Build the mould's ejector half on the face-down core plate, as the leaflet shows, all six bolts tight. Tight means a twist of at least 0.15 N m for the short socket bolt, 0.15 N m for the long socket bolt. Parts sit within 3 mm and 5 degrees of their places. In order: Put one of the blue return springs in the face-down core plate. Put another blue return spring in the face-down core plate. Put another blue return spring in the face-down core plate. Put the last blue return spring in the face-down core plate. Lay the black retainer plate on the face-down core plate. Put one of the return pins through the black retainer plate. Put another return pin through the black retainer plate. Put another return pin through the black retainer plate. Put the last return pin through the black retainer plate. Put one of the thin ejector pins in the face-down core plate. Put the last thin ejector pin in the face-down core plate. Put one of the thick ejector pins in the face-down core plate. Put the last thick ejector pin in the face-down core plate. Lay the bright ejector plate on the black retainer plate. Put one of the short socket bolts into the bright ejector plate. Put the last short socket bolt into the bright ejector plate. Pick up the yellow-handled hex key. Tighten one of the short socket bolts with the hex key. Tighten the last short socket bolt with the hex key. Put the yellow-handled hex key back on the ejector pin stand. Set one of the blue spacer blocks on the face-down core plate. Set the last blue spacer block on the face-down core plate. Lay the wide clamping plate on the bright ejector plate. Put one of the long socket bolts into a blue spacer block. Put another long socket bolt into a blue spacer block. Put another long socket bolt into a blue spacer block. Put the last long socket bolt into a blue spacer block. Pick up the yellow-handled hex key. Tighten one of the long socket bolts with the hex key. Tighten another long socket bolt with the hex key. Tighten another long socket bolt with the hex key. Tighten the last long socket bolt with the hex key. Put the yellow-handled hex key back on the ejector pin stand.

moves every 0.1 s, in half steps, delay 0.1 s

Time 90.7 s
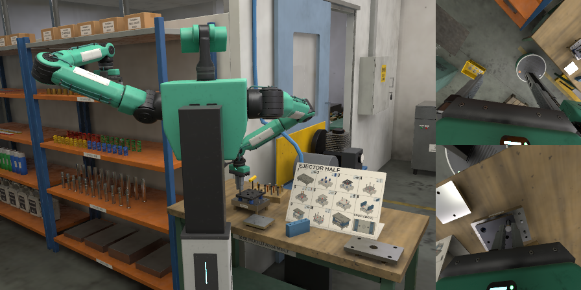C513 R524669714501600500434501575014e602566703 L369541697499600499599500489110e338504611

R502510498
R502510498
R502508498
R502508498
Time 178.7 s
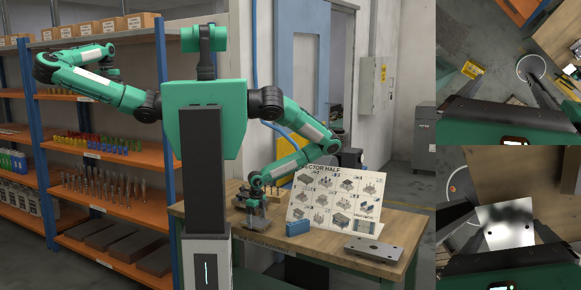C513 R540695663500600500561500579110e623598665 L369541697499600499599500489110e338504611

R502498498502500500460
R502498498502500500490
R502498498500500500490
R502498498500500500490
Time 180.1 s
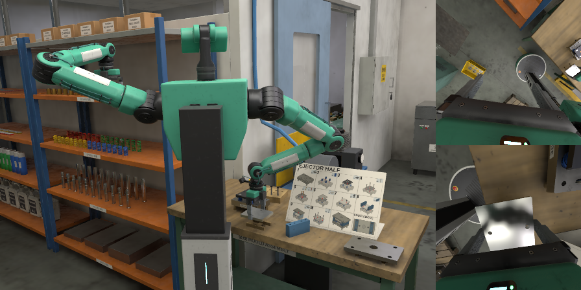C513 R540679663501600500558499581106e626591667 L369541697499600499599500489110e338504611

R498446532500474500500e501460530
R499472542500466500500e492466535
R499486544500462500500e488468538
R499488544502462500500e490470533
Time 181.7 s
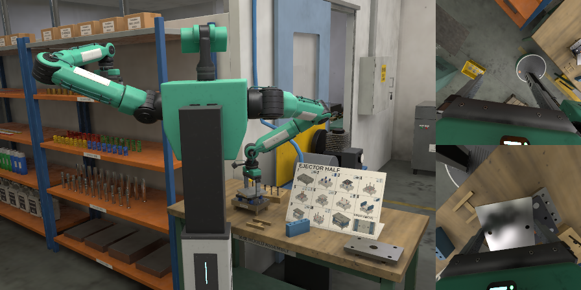C513 R538669702500600500456500590106e618567691 L369541697499600499599500489110e338504611

R499484546502462500500e482474520
R499488544502464500500e478474523
R499496540500468500500
R498502532500472502500
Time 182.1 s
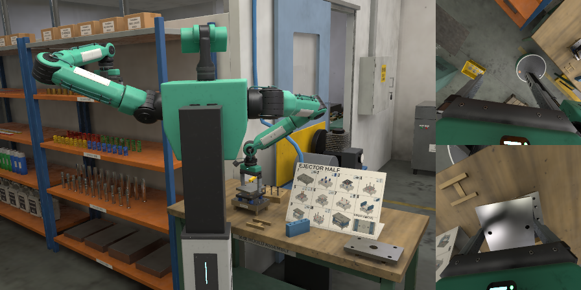C513 R538668712500600500432500573106e614561695 L369541697499600499599500489110e338504611

R500508518502482500500
R501510506
R502506500
R502500498500500500500
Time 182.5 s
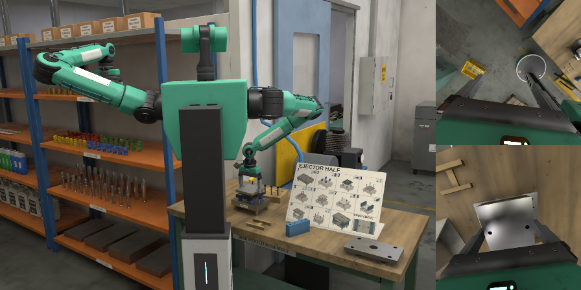C513 R538672716500600500425500566106e611562698 L369541697499600499599500489110e338504611

hold
hold
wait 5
R502494498
R502498498
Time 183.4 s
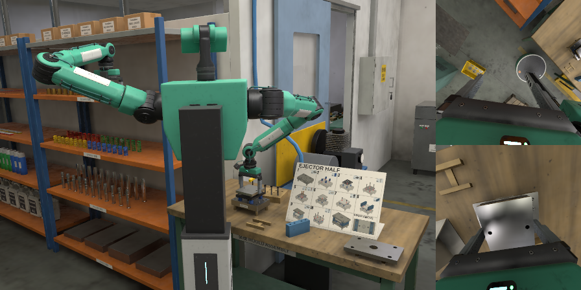C513 R538673716500600500424500565106e611563698 L369541697499600499599500489110e338504611

R500500498
R500500498498498500500
R500500498
R500500498
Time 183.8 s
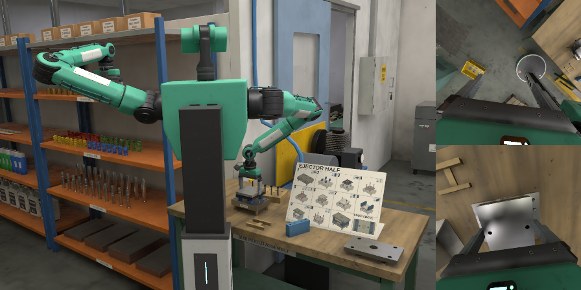C513 R538674716500600499424501565106e610564698 L369541697499600499599500489110e338504611

R500498498
R502494498
hold
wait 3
R502500496500500500510
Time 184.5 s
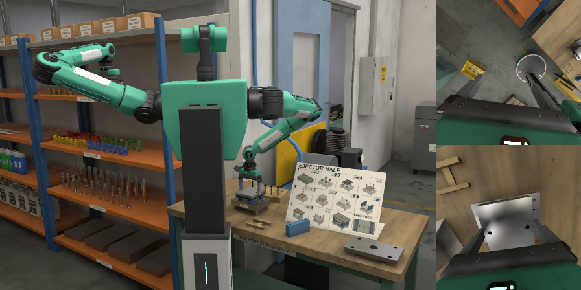C513 R538675716500600499424501565106e610564698 L369541697499600499599500489110e338504611

hold
hold
R502500498
hold
hold
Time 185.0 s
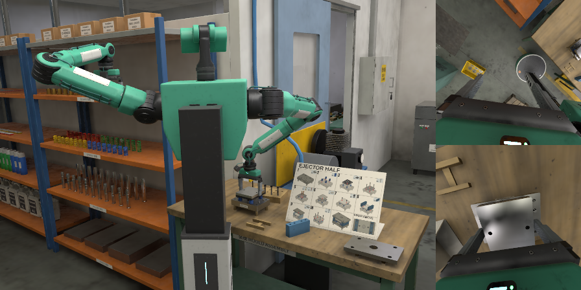C513 R537676716501600499424501565110e609565698 L369541697499600499599500489110e338504611

hold
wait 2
R502492498
R502484498
R502478498
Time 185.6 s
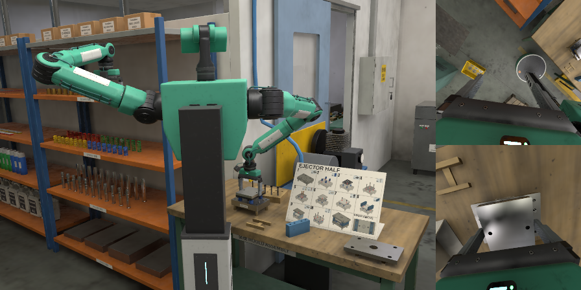C513 R538675716501600499424501565110e610564698 L369541697500600499599500489110e338504611

R502472500500502502500
R510462513500506502500
R519456528498510504460e517466492
R530470551497516508460
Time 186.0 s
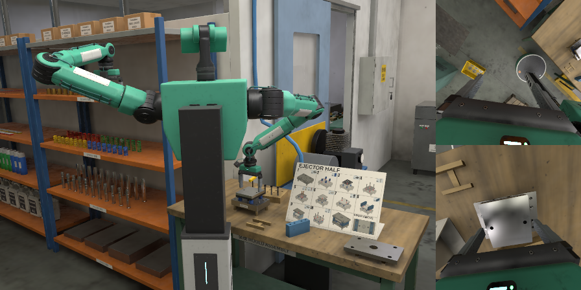C513 R538669717500600499425500566110e612561697 L369541697500600499599500489110e338504611

R543488572497524510460
R548496583495528511460
R548494587495528511462
R548494587495528513500
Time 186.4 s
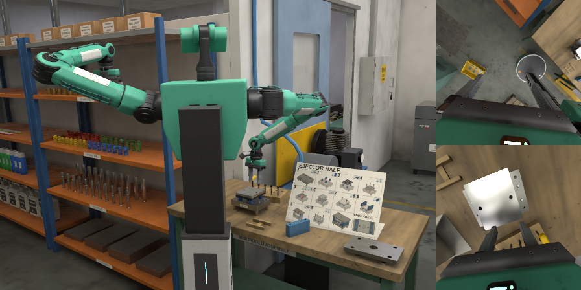C513 R546665732493600497437498578040e616558694 L369541697499600499599500489110e338504611

R548494587493528513500
R548496583493528511500
R543496576495526509500
R538498566495522509500e480514516
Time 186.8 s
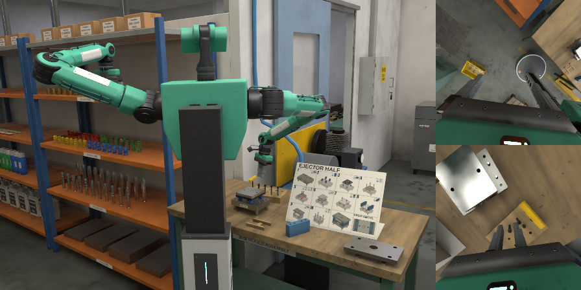C513 R557664751483598494456497590022e617561693 L369541697499600499599500489110e338504611

R533500559495518507500e476516517
R526514547496514504500
R520532534496512504500
R512548519
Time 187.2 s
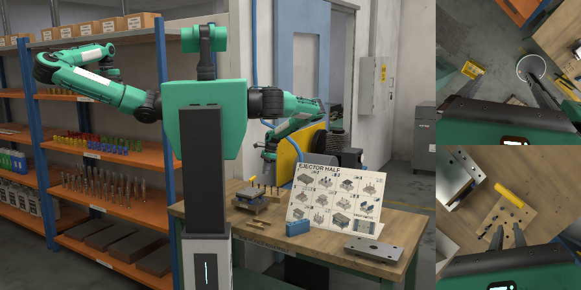C513 R564666765477597493469499595022e612565696 L369541697499600499599500489110e338504611

R505558507
R502558500
R500552498
R500538498
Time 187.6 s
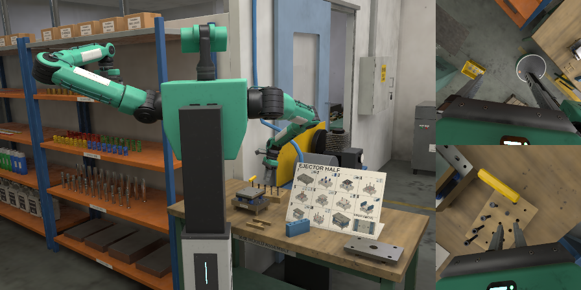C513 R565678767475597492471500596022e607574697 L369541697499600499599500489110e338504611

R500526496
R502514498
R502506498
hold
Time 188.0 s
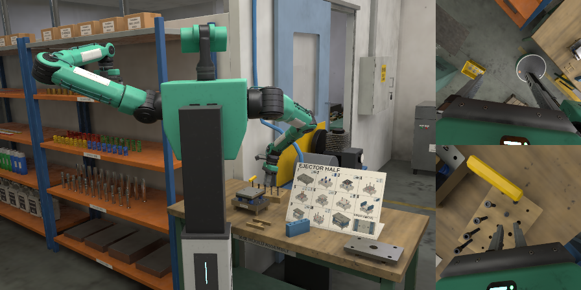C513 R565684767476597493471500596022e604579698 L369541697499600499599500489110e338504611

R502498498500502500500
hold
hold
hold
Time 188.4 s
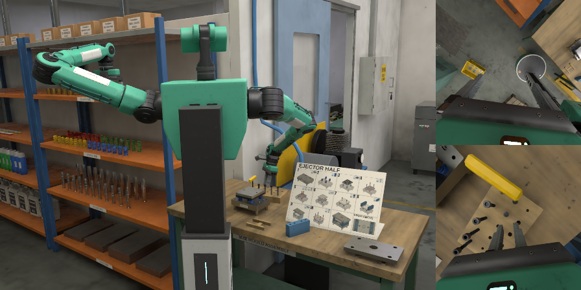C513 R565684767476597493472500596022e604579698 L369541697499600499599500489110e338504611

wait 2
R491500493
R479500490
R473500489
R473500489
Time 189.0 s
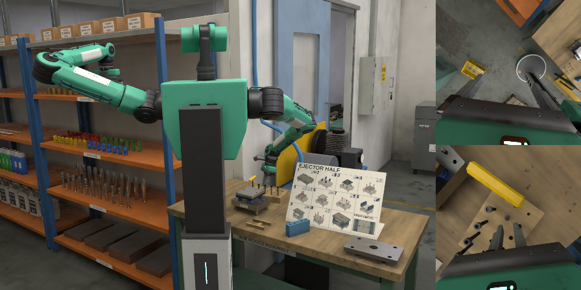C513 R562685766476597493472500596022e603579698 L369541697499600499599500489110e338504611

R479506490
R483514492
R491520495
R500518496
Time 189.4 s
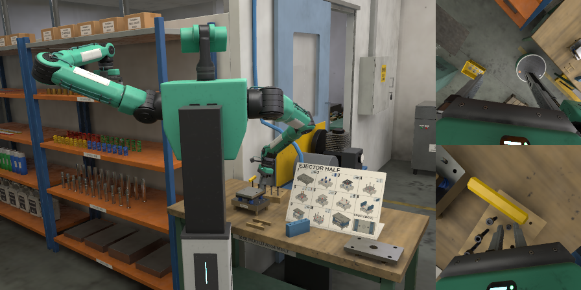C513 R557687765476597493472500596022e602580698 L369541697499600499599500489110e338504611

R502510498
R502502498
hold
R502498498502500500478
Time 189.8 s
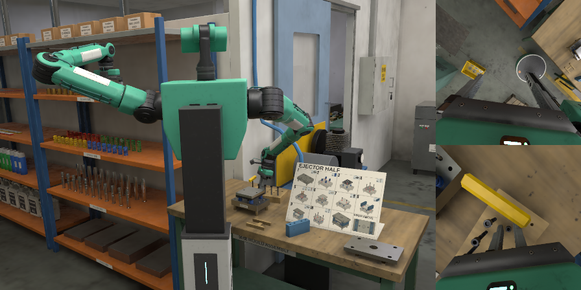C513 R558689765476597493472500596022e600582698 L369541697499600499599500489110e338504611

hold
hold
hold
hold
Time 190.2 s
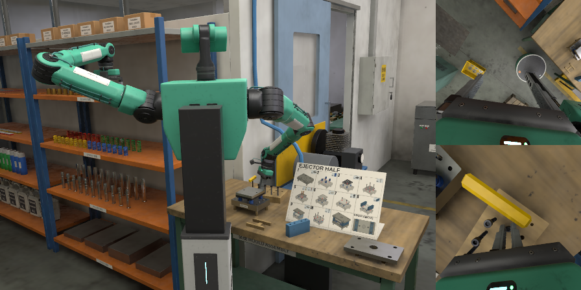C513 R558689765476597493472500596012e601582698 L369541697499600499599500489110e338504611

hold
R502490498
R502480498
R500472498
R500474496
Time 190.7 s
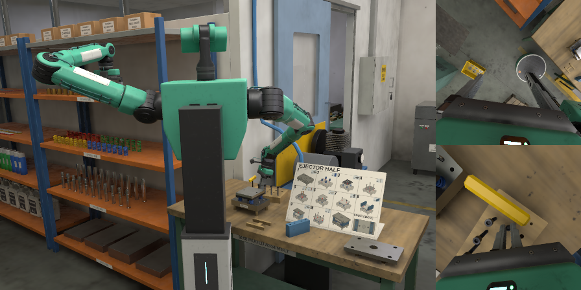C513 R558687765476597494472499596011e602580698 L369541697499600499599500489110e338504611

R502480498e503484506
R504486498
R523488503
R539484508
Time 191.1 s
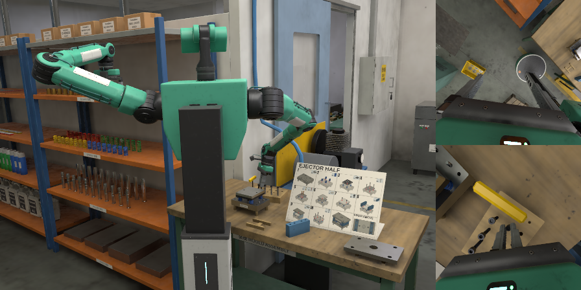C513 R558683765476597494472499596011e604577699 L369541697499600499599500489110e338504611

R539466508
R526448501
R500436482
R475436461
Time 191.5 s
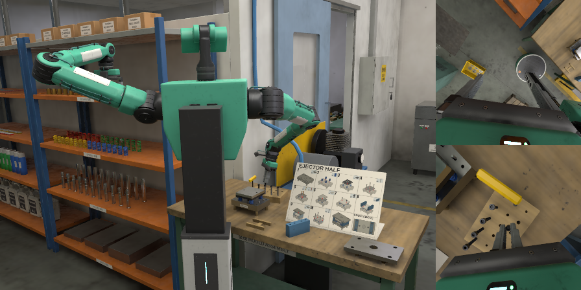C513 R565677766476597494472499596011e608573697 L369541697499600499599500489110e338504611

R453454439
R439472423
R434482413
R436482413e510476497
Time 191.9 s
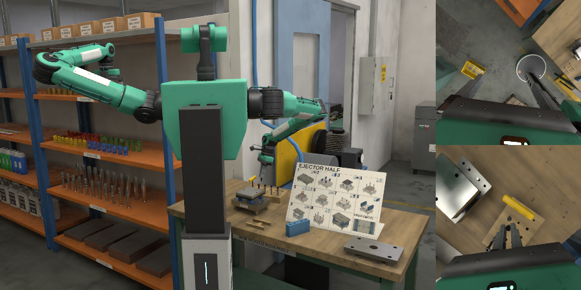C513 R555667755476597494472499596011e615564694 L369541697499600499599500489110e338504611

R434482413e506478499
R434482415e498484504
R440484420e496492504
R448486432e491492509
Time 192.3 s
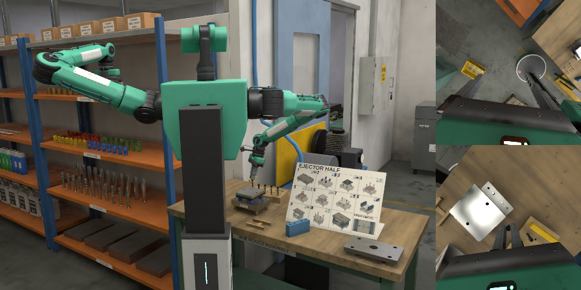C513 R539663734476597494472499596011e617559693 L369541697499600499599500489110e338504611

R459494442
R466502454
R481510472
R492516487
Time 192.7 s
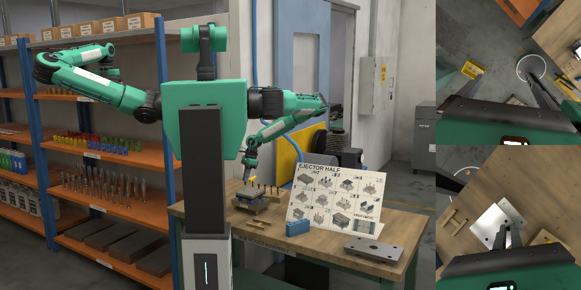C513 R531662724476597494472499596011e616559694 L369541697499600499599500489110e338504611

R499514494
R502508496
hold
hold
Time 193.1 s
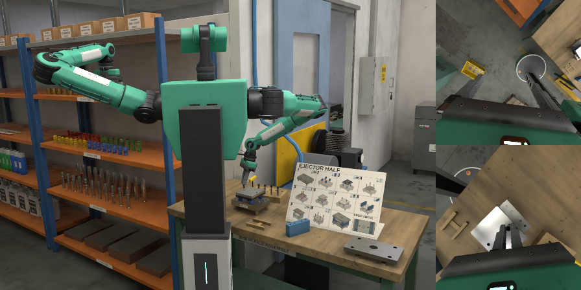C513 R529665723476597494472499596011e615561695 L369541697499600499599500489110e338504611

hold
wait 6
R502500498498500498500
R502504498497500490500
R504506500497500490500
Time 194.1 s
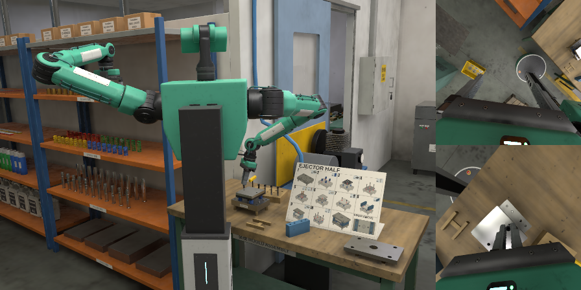C513 R529665722477597493472501596011e614561695 L369541697499600499599500489110e338504611

R502508500497500494500
R502510498
R502510498
R502508498
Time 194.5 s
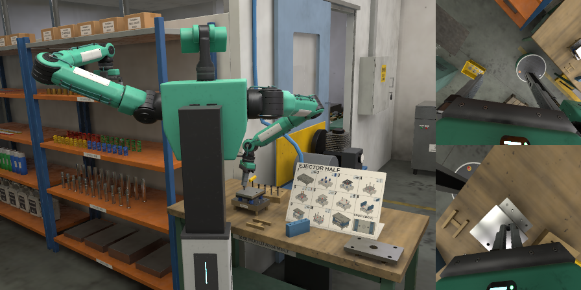C513 R530667723481598491472504596011e611561697 L369541697500600499599500489110e338504611

R502508498
R502510498
R502510498
R502506498
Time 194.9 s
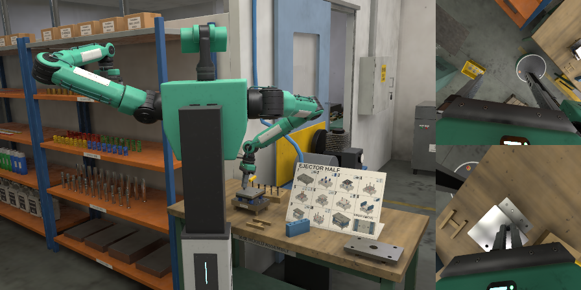C513 R530670723481598491472504596011e611563698 L369541697499600499599500489110e338504611

hold
hold
R502498498502500500510
hold
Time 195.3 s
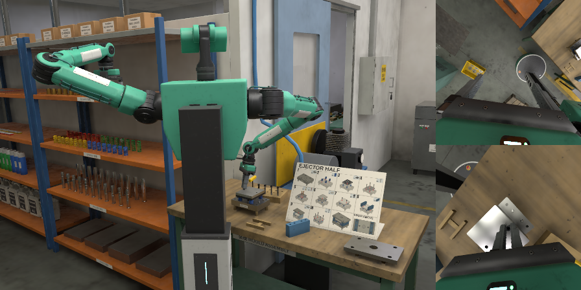C513 R530670723481598491472503596012e611563698 L369541697499600499599500489110e338504611

hold
hold
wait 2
R502482500500500502500
R507464507
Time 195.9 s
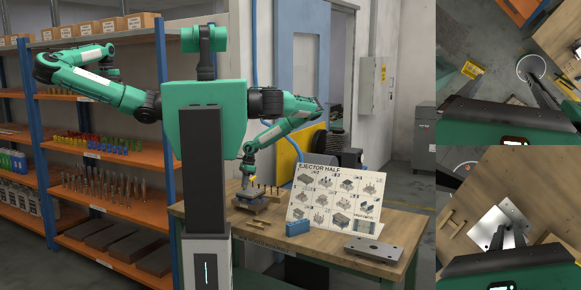C513 R530670723481598492472503596021e611563697 L369541697500600499599500489110e338504611

R519460528499504508500
R532468551500510516500
R545484571501514522500
R550498581499514526500e525520473
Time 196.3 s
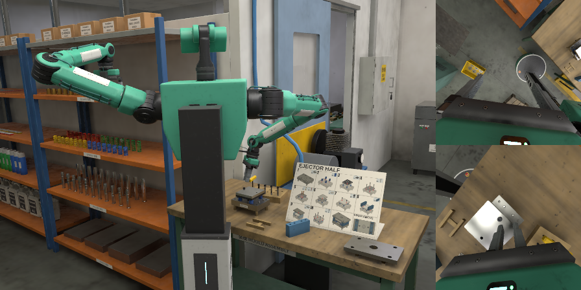C513 R534662731472596493477501597021e616560694 L369541697500600499599500489110e338504611

R552502587499514528500e516530478
R550502587499514526500e508542481
R552502585499514526500
R547500579499512524500
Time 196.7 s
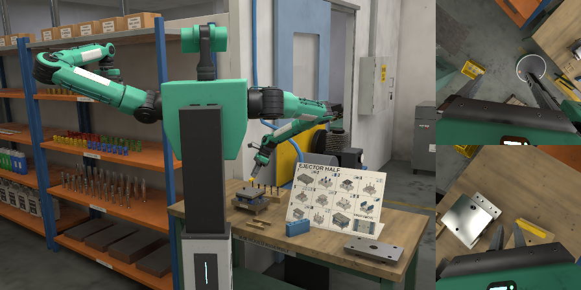C513 R546663750453588495487499599021e620567688 L369541697499600499599500489110e338504611

R542500570499510522500
R537504560498510518500
R530516551498508514500
R522530538499506512500
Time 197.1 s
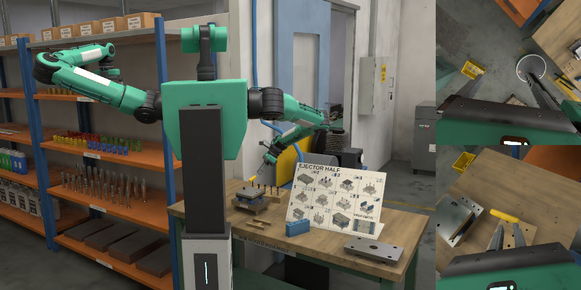C513 R555664765439580498496499600021e617576688 L369541697499600499599500489110e338504611

R512546521
R507556507500502502500
R502558500
R500554500
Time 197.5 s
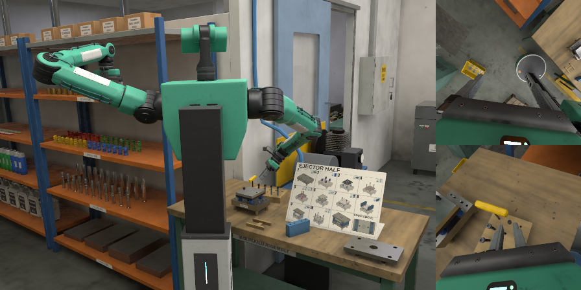C513 R557675770436577498498500600021e609585691 L369541697499600499599500489110e338504611

R500540498
R500528498
R502514498
R502506498
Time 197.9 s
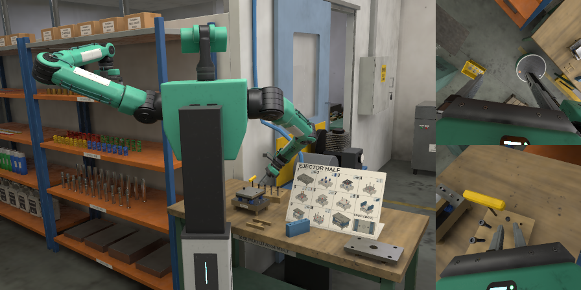C513 R557683770436577498497500600021e603591692 L369541697499600499599500489110e338504611

hold
hold
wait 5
R490498497
R477500497
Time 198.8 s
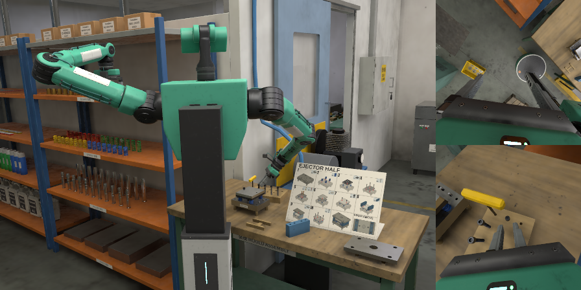C513 R557684770436577499498500600021e602592692 L369541697499600499599500489110e338504611

R470500497
R471502495
R477508495
R483516496
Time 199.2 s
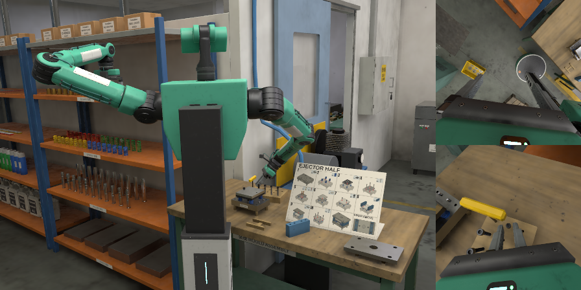C513 R551684770436577499498500600021e601592693 L369541697499600499599500489110e338504611

R492520499
R498520498
hold
R504502498
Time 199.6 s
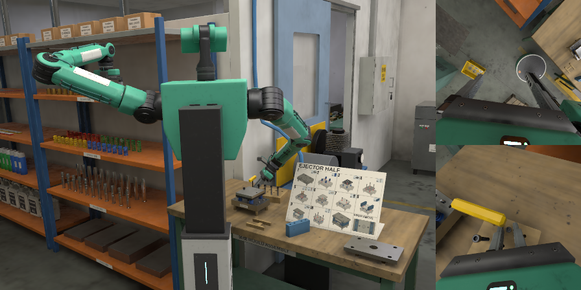C513 R549689769436577498498500600021e597595693 L369541697499600499599500489110e338504611

R502500498500500500479
hold
hold
hold
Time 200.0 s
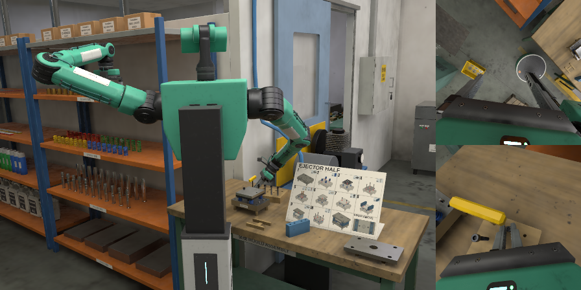C513 R549689769436577498498500600011e597596693 L369541697499600499599500489110e338504611

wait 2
R502490498
R502480498
R502474498e514480502
R502472498
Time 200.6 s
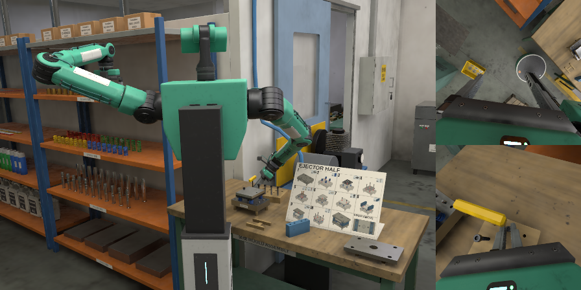C513 R549687769436577498498500600011e599594693 L369541697500600499599500489110e338504611

R502478496
R504486498
R522488499
R540484499
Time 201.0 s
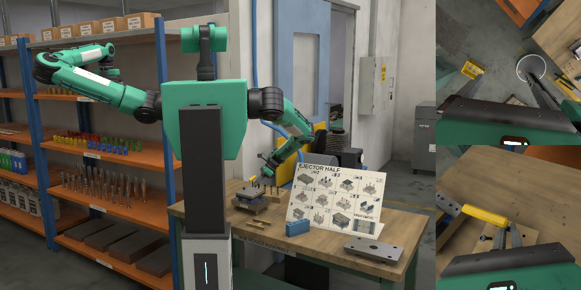C513 R550683769436577498498500600011e602591693 L369541697499600499599500489110e338504611

R540468499
R528450497
R515430492
R502418484500498500500
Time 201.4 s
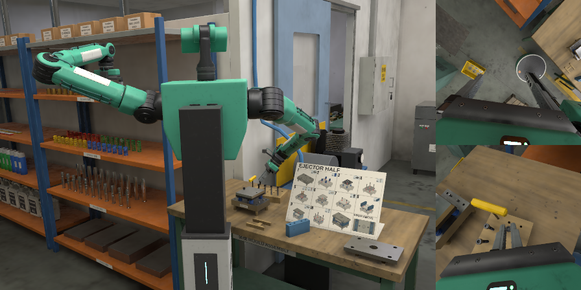C513 R557675769436577499498500600011e607587691 L369541697499600499599500489110e338504611

R493432457500494500500
R487458425500490500500e553464468
R483478403500488500500e552470460
R480488394500486500500e547480456
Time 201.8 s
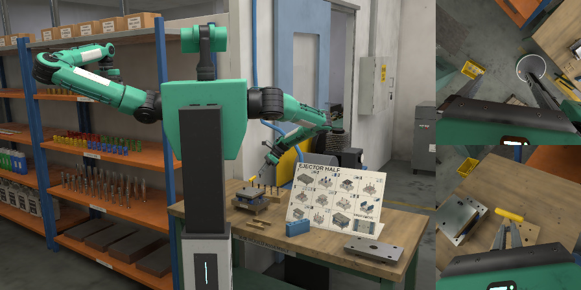C513 R555662758437577496493499600011e619577685 L369541697500600499599500489110e338504611

R479492388498486502500e541486457
R479494388498486502500
R477494392498486500500
R478496394498486500500
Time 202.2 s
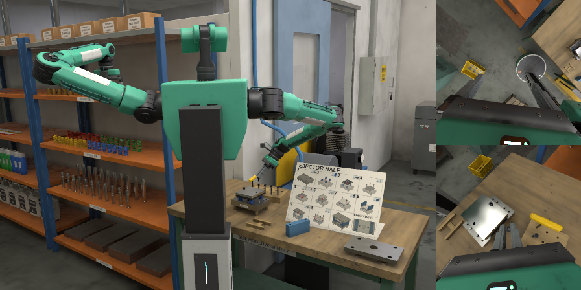C513 R550661735437577489483500599011e629573675 L369541697499600499599500489110e338504611

R481494404498488502500
R484496417500490502500
R488502433500490500500e512492482
R492508447500492500500e505498491
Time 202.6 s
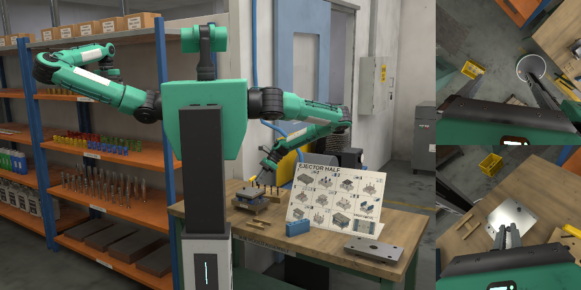C513 R546660715438577484475500597011e635571667 L369541697499600499599500489110e338504611

R494514468e502504496
R496518486
R499514494
hold
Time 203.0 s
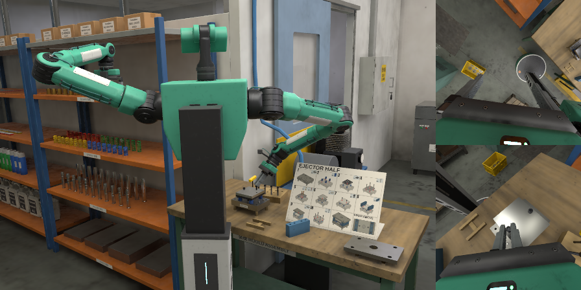C513 R545664710438577482472500596011e636571665 L369541697499600499599500489110e338504611

R502502498
hold
hold
hold
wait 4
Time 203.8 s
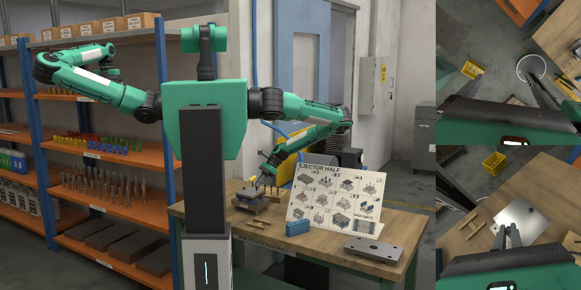C513 R545664710439577482472500596011e636572665 L369541697499600499599500489110e338504611

hold
R500500498500500502500
R500504496500500504500
R502508496502500504500
R502508496
R502508496
